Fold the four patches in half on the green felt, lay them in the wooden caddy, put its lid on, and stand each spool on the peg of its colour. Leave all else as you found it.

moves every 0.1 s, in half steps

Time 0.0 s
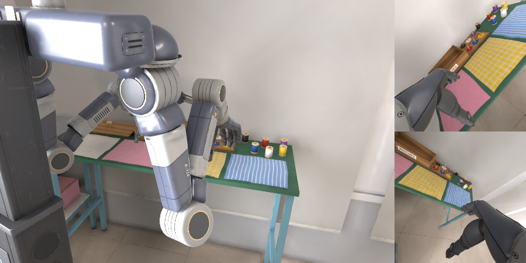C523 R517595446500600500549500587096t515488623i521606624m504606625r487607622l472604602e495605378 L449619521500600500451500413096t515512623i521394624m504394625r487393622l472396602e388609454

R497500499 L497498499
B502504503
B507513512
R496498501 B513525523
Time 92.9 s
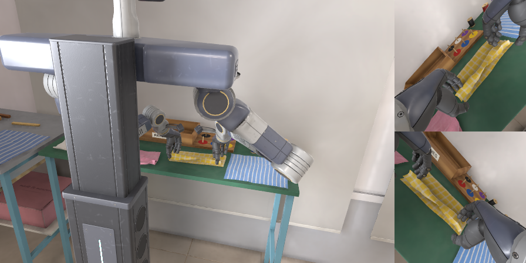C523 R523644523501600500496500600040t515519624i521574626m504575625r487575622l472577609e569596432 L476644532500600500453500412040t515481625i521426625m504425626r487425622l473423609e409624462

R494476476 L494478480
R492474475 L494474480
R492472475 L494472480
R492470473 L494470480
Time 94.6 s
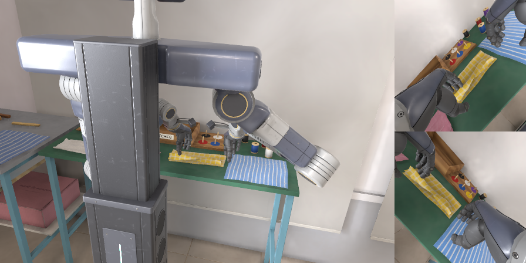C523 R537634511501600500496500600040t515519624i521574626m504575625r487575622l472577609e586593422 L491634522500600500453500412040t515481625i521426625m504425626r487425622l473423609e425624459

B499443499
B499441499
B499440499
B499442499
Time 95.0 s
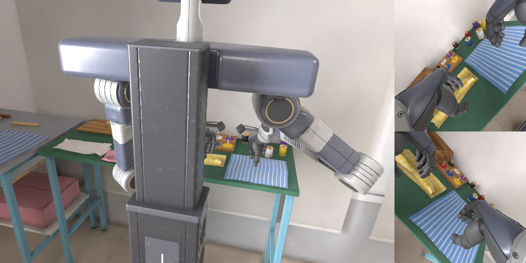C523 R563634504501600500497500600040t515519624i521574626m504575625r487575622l472577609e611593416 L517634515500600500453500412040t515481625i521426625m504425626r487425622l473423609e450624453

B499446499
B500453499
B500461500
B500470500
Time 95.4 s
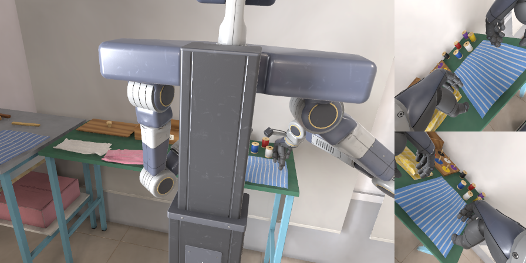C523 R584634499500600500497500600040t515519624i521574626m504575625r487575622l472577609e632593411 L538634510500600500452500412040t515481625i521426625m504425626r487425622l473423609e471624448

B499481500
B500492499
hold
hold
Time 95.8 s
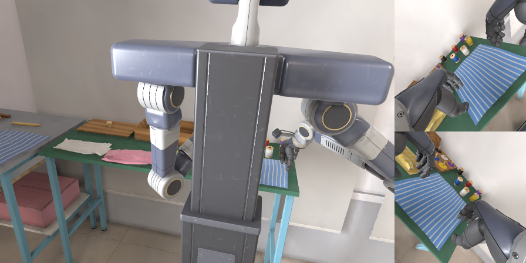C523 R589634498500600500497500600040t515519624i521574626m504575625r487575622l472577609e637593410 L543634509500600500452500412040t515481625i521426625m504425626r487425622l473423609e476624447

hold
hold
hold
hold
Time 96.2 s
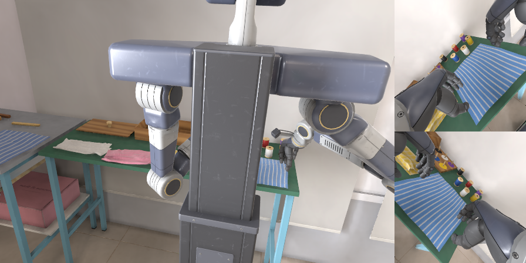C523 R589634498501600500497500600040t515519624i521574626m504575625r487575622l472577609e637593410 L543634509500600500452500412040t515481625i521426625m504425626r487425622l473423609e476624447

hold
hold
R492510495t500501500m500499500 L493512495i500501500m500501500
R487524489 L489524489
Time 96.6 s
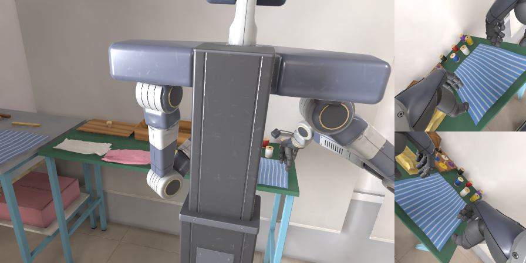C523 R588635498501600500497500600040t515519624i521574626m504574625r487575622l472577609e637594409 L542635509500600500452500412040t515481625i521426625m504426626r487425622l473423609e476624446

R485528487 L489528489
R485526489502500500500 L489524489502500498500
R489524491 L489524491
R491522491 L491524491502498500500
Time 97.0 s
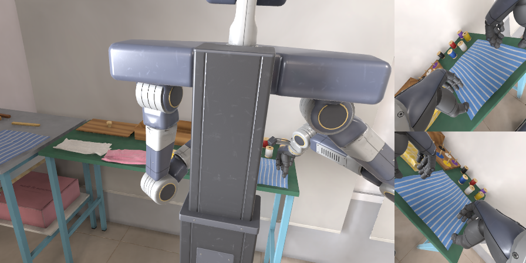C523 R586641496501600501497499600039t515520624i521574626m504574625r487575622l472577609e634596407 L540641507501600501452501412039t515481625i521426625m504426625r487425622l473423609e472625440

R491520493 L493522493502498500500
R493520493500498500500 L497520492
R497520492 L497520492
R497518494 L497518492
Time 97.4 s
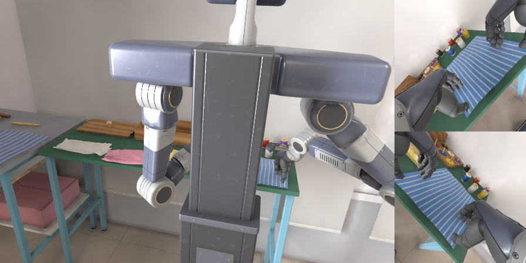C523 R585646495500600501496499600039t515520624i521574626m504574625r487575622l472577609e633597405 L540646506501600502453502412039t515481625i521427625m504426625r487425622l473423609e470624436

R498516496 L497516494
R498516496 L498516498
R498514498 L498514498
R498510498 L498510498
